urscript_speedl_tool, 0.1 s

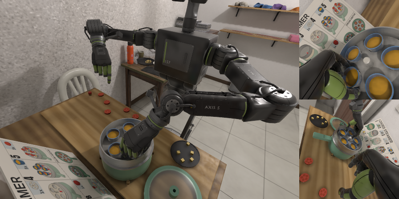R -176 311 584, 0 100 -1, 39 -1 -92, 37, tips 15 11 124, 15 82 126, 7 44 74, -10 40 66, -21 39 60. L -20 429 280, -1 100 -1, 90 1 44, 36, tips 15 -11 124, 15 -82 125, 7 -43 74, -10 -40 65, -21 -39 59. Base. Camera 1378, 5 59 81, 100 -8 0

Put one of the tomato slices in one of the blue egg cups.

speedl(in_tool([0.000, 0.000, 0.000, 0.00, 0.00, 0.00]), a=5) # right
rq_move(157) # right
set_thumb([0.000, 0.000, 0.000]) # right
set_index([0.000, 0.012, 0.000]) # right
set_middle([0.000, 0.000, 0.000]) # right
set_ring([0.000, 0.000, 0.000]) # right
set_little([0.000, 0.000, 0.000]) # right
speedl(in_tool([0.000, 0.000, 0.000, 0.00, 0.00, 0.00]), a=5) # left
rq_move(158) # left
set_thumb([0.000, 0.000, 0.000]) # left
set_index([0.000, 0.000, 0.000]) # left
set_middle([0.000, 0.000, 0.000]) # left
set_ring([0.000, 0.000, 0.000]) # left
set_little([0.000, 0.000, 0.000]) # left
set_base([0.000, 0.000, 0.00])
